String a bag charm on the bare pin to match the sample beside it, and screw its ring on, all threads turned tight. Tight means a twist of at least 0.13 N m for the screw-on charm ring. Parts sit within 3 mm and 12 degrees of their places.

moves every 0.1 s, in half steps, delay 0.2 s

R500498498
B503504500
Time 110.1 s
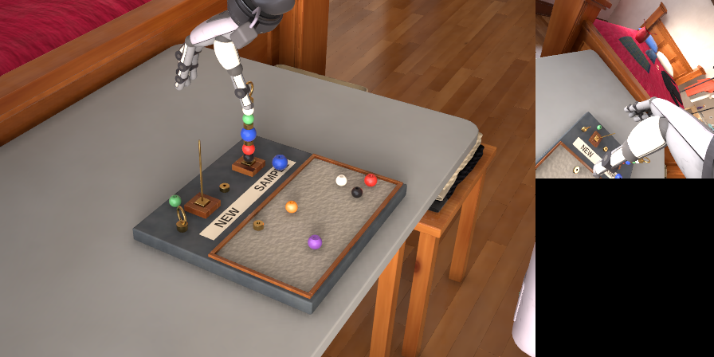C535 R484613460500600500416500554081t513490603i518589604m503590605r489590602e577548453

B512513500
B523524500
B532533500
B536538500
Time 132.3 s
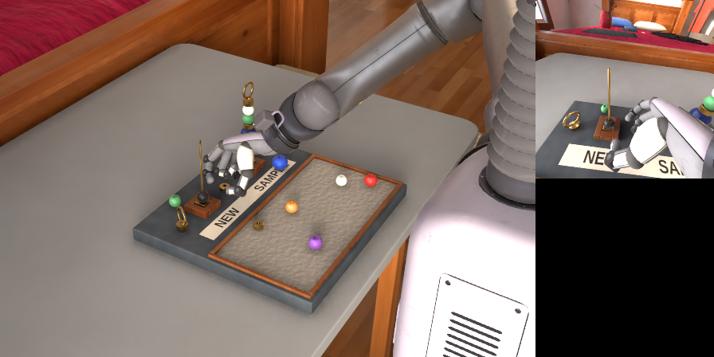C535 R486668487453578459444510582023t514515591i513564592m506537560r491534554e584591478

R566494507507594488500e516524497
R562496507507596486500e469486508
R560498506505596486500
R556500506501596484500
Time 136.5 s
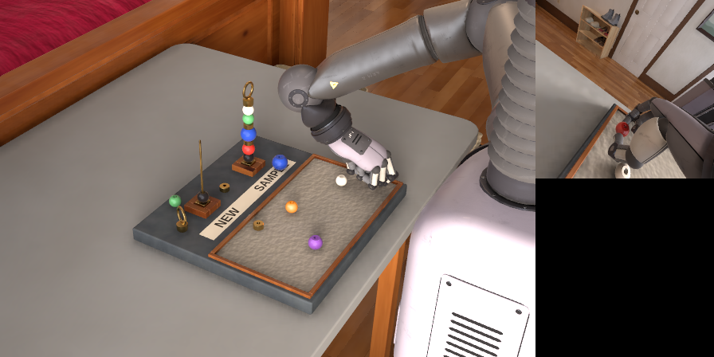C535 R542671499516596524584500446008t515524591i515551592m505537556r491534551e575596480

R417418450500478500500e429418483
R402414445500472500500e406400469
R390418446500470500500e399414460
R383428449500466500500e391426450
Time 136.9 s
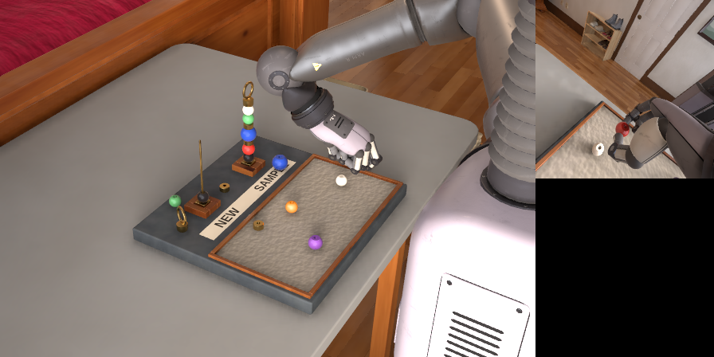C535 R530659492513596526589500454008t515524591i515551592m506537555r491535549e565584478

R375440455500466500500e390450448
R369450458500464500500
R362466466500466500500e382488439
R360478474500468500500e383504433
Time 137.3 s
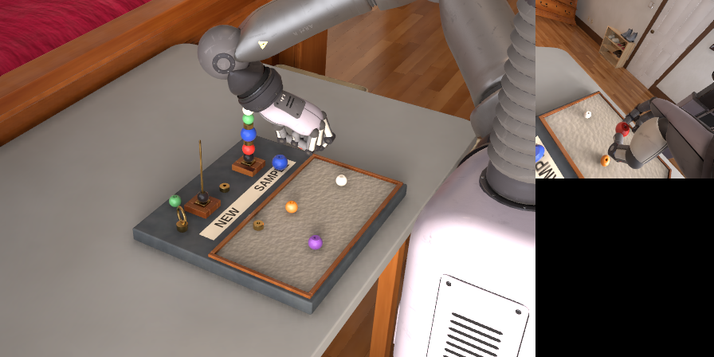C535 R509647484508596528596500473008t515524591i515551592m506537555r491535549e545574469

R371490482500474502500e394520438
R393498488500482502500
R428500493500488502500
R456500495
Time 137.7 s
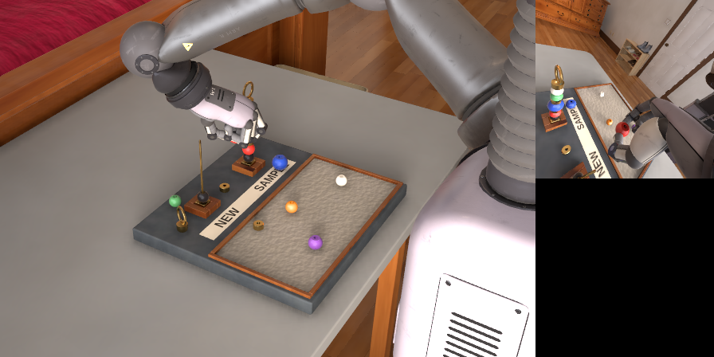C535 R485643480503596529600500491008t515524591i515551592m506537555r491535549e526577458

R480498497
hold
R500498500
hold
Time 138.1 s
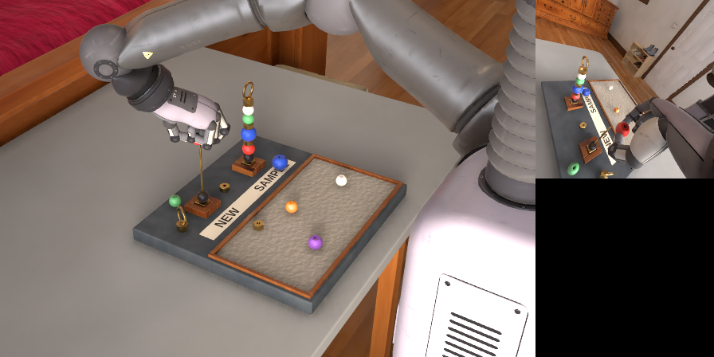C535 R477643479502596529600500495008t515524591i515551592m506537555r491535549e521579455

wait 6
R503498508
R505498518
R505500520
R503500514
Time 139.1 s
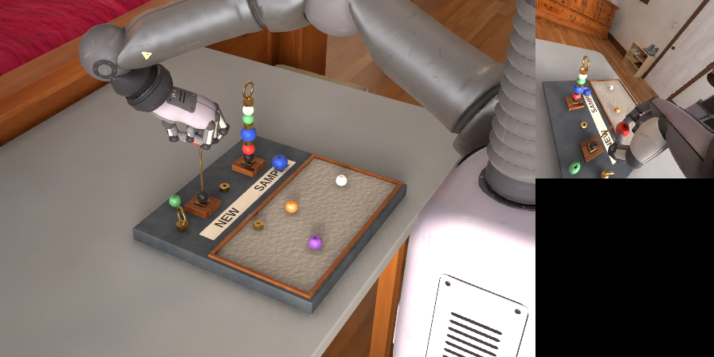C535 R477643480501596529600500495008t515524591i515551592m506537555r491535549e522580456

R502504506t499503498m500501499r500501499
R500508500
R500520498
R500534498
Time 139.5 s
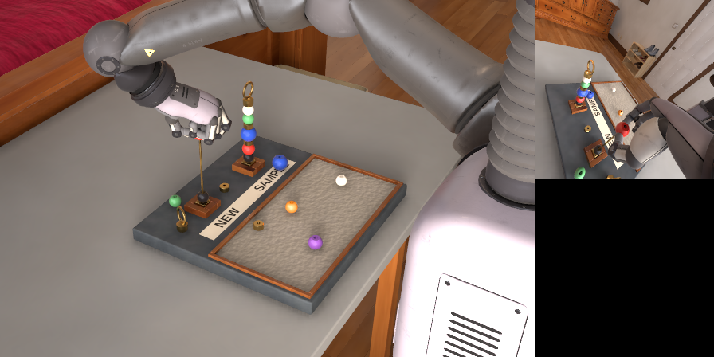C535 R478644483501596529600500494008t515524591i515551592m506537554r491536548e522581456

R500552498
R500566498
R500574498
R500572498
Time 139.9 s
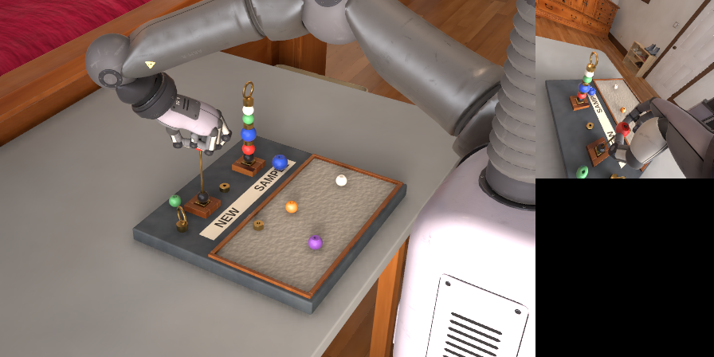C535 R477651483501596529600500494008t514524591i515551592m506538554r491536548e520585457

R500562498
R500550498
R502532498
R502520496
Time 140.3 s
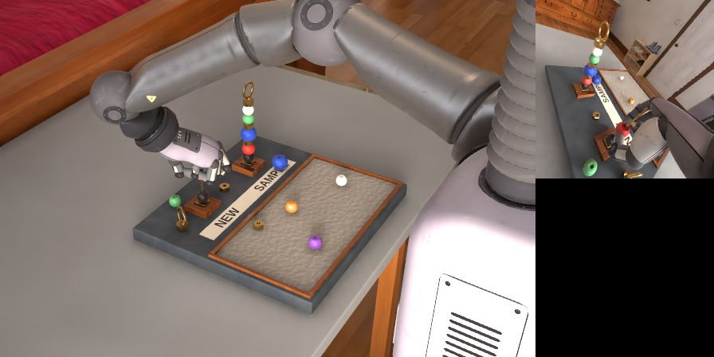C535 R477664483502596529600500494008t514524591i515551592m506538554r491536548e518592457

hold
hold
R500498498
hold
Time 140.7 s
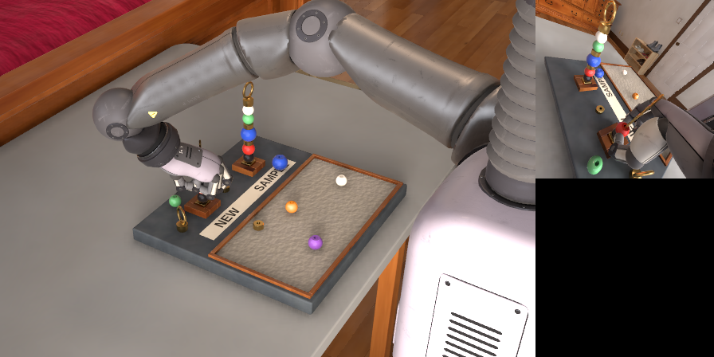C535 R478667483501596529600500494008t514524591i515551592m506538554r491536548e517593457

hold
Rt499502499i501496499
R500498496t500501500i500499500
R500498494t500499500i500501500
R501496490t500497500i500502499
R501492484t500496501i500503499
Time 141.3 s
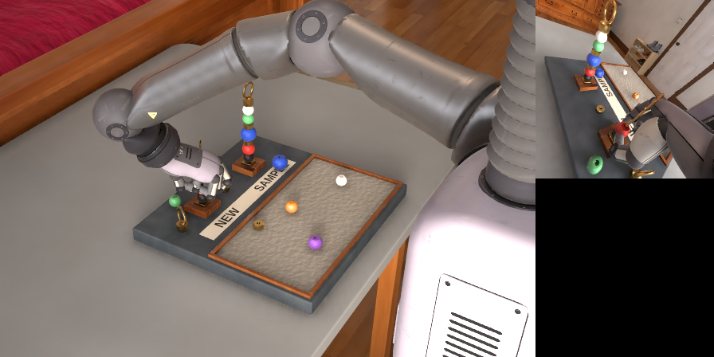C535 R477667483501596529600500494009t514524591i515552593m506538554r491536548e517593457

R506490478502498500500t499495500i499504499
R518492471502490500500t499492500i499510499m500499504r500499503
R535496466504476500500t499496500i499508500m500499506r500498505
R553502466506454500500t500498499m500499506r500498505
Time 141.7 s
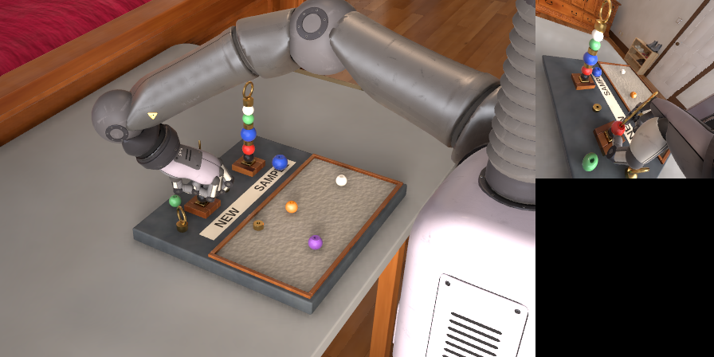C535 R478666480501596529600500496018t514517591i514558592m506537555r491536549e518590457

R564506469508436501500m500500504r500499504
R568512473508424501500m500500503r500500503
R570516475508420503500
R564516477506428502500
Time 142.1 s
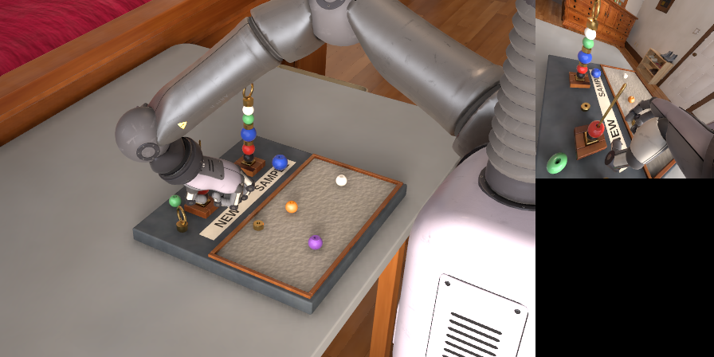C535 R486667475492594532597500524022t513515590i513563592m506536561r491534554e526580460

R556514478504442502500
R539512483502462502500
R527510488502478500500
R515506493502490500500
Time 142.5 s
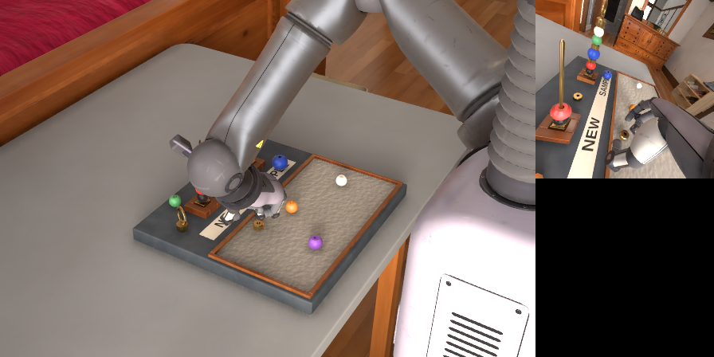C535 R497670472477593529579500562022t514515590i513563592m506536562r491534555e532573462

hold
hold
hold
R496506502t500504500i500495499
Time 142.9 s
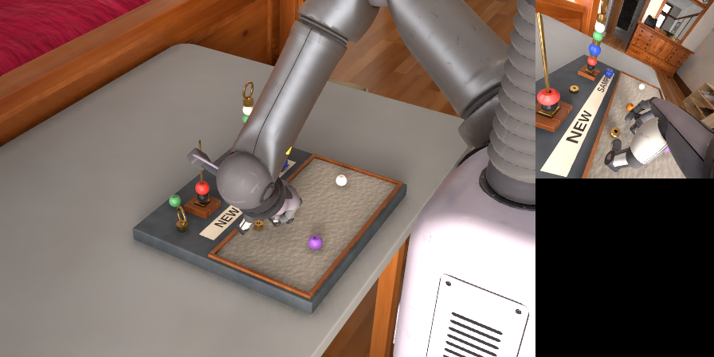C535 R499671471474592528574500567022t514515590i513563592m506536562r491534555e533573462

R492514503500500498500
R492518505t501504500i501495500
R494518504t500503500i500495500
Rt500502500i500495500
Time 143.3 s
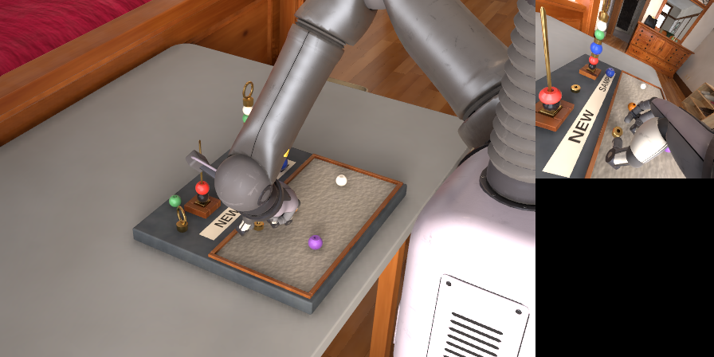C535 R498673471475593528574500567016t514519590i514559591m506536562r491534555e531575462

R500506498t500502500i500495500
Rt501503500i501495500
Rt501503500i501495500
Rt500504500i500495500
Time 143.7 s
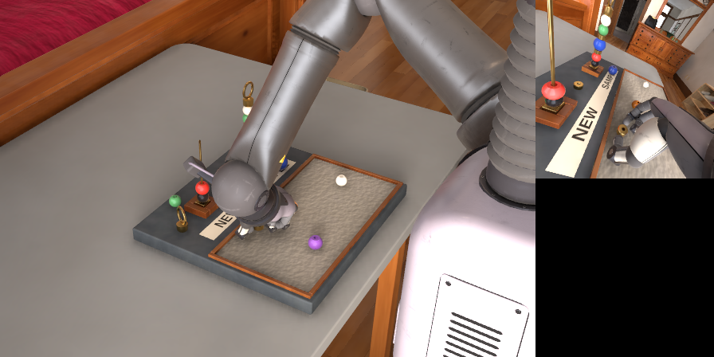C535 R498675472475593528574500567010t514522590i515553592m506536562r491534555e530576462

Rt500504500i500495500
Rt500500499i500499499
Rt500502499i501497498m500500498r500500498
Rt500503498m500500497
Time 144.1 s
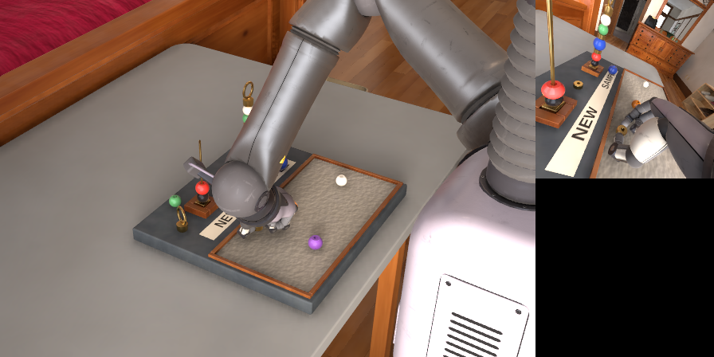C535 R498675472475593528574500567006t515524591i515549592m506536562r491534555e530576462

R500496498t500505498i500496498r500500497
R500490498i500495498m500500497
R500480500t500503499i501495498r500500498
R496466502m500500497r500500498
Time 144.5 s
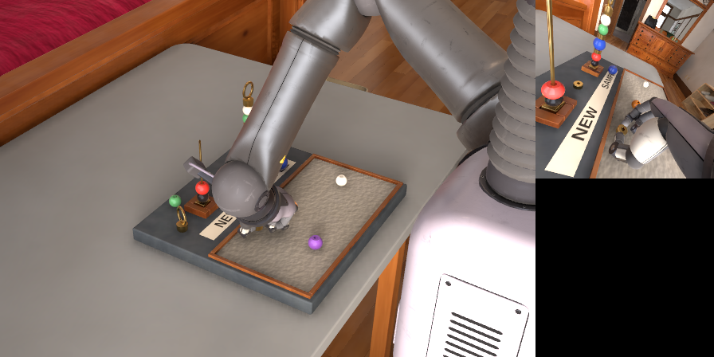C535 R498674472475593528574500567005t515525590i515549592m506536559r491534552e531575462

R488454503r500500498
R475434508
R461418515m500501498r500501498
R442404524
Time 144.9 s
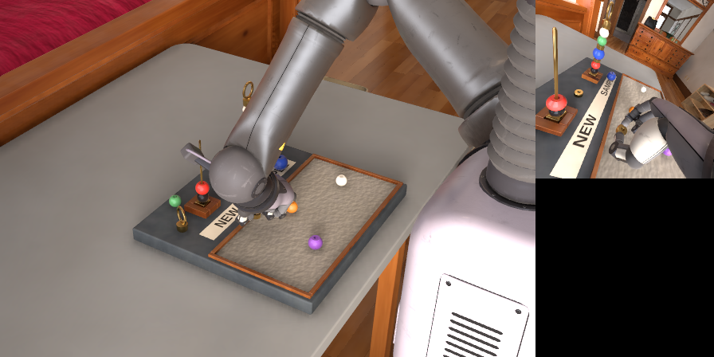C535 R496667473475593528574500567005t515525590i515549592m506536556r491534550e534571461

R430400531
R428410531
R438426529500500500500
R456448521
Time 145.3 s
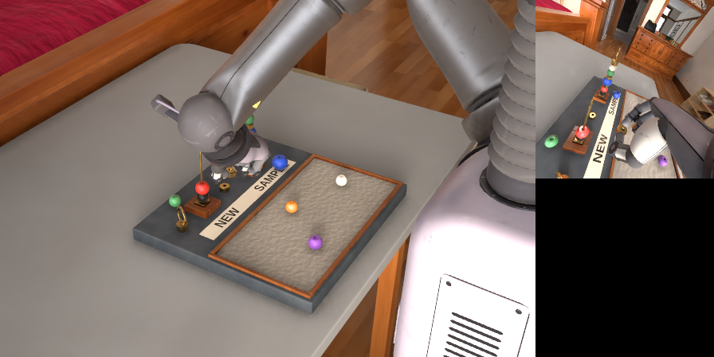C535 R485651478475593528574500567005t515525590i515549592m506537554r491535549e536566459

R473466514
R487482507
hold
hold
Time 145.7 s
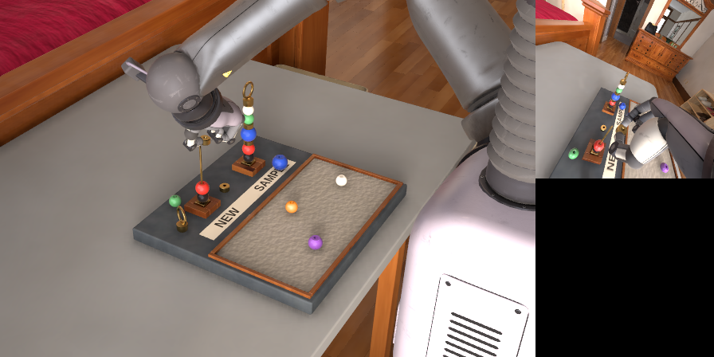C535 R479643481475593528574500567005t515525590i515549592m506537554r491535549e536565458

hold
R496500506
R491502511500500498500
R489502513
R491502509
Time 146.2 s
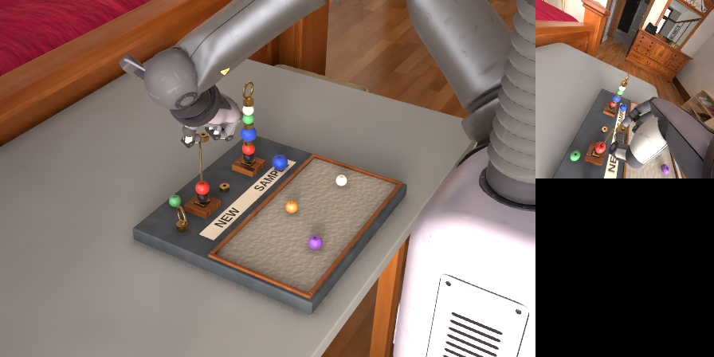C535 R478643482475593528574500567005t515525590i515549592m506537554r491535549e535565458

R496506504
R500512500
R500526498
R500540498
